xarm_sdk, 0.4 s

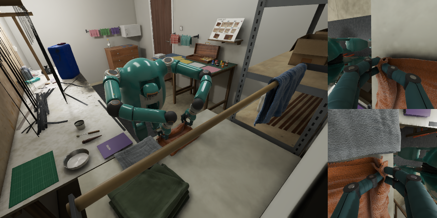R 400 -90 869, -45 -3 -89, -89 -4 45, 0, tips 0 -7 143, 12 11 146, -12 9 145. L 388 125 870, -45 -1 -89, 89 4 -45, 1, tips 0 6 142, 12 -11 146, -12 -13 147. Base. Camera 1040 -444 1554, -72 43 -54, 54 84 -5
right.set_servo_cartesian([400.3, -90.3, 869.3, 153.3, -0.5, -87.5])
right.set_gripper_position(2)
right.move_thumb(0.0, -7.3, 142.8)
right.move_index(11.5, 10.6, 145.6)
right.move_middle(-11.5, 9.4, 145.2)
left.set_servo_cartesian([388.3, 125.0, 869.7, -153.1, -0.6, 92.6])
left.set_gripper_position(7)
left.move_thumb(0.0, 6.3, 142.5)
left.move_index(11.5, -11.1, 146.3)
left.move_middle(-11.5, -12.6, 146.7)
base.move(0.0, 0.0, 0.0)

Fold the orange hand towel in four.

right.set_servo_cartesian([383.6, -90.0, 889.7, 157.9, 0.0, -87.5])
right.set_gripper_position(0)
right.move_thumb(0.0, 10.5, 132.9)
right.move_index(11.5, -5.4, 138.1)
right.move_middle(-11.5, -4.8, 138.1)
left.set_servo_cartesian([371.4, 124.1, 890.0, -157.7, -0.7, 92.6])
left.set_gripper_position(0)
left.move_thumb(0.0, -10.6, 133.4)
left.move_index(11.5, 6.6, 138.0)
left.move_middle(-11.5, 6.1, 138.5)
